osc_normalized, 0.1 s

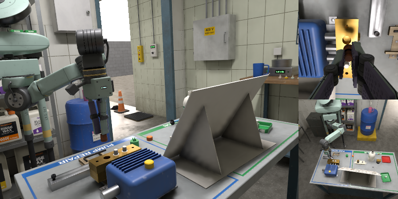R 811 -27 163, 4 0 -100, -98 22 -4, 10. Base. Camera 1292 -413 361, -60 77 -20, 80 60 -6

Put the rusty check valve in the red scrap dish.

[-0.081, 0.025, 0.127, -0.005, -0.066, 0.000, 1.00, 0.000, 0.000, 0.000]
